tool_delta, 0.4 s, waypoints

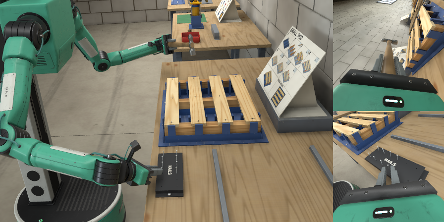R -76 706 975, 64 46 61, 69 0 -72, 14. L 9 543 1900, 39 -24 -89, 10 97 -22, 32. Base. Camera 749, -3 45 89, 100 6 0

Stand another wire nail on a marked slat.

R499501511 L500499500505500500468 B500500500
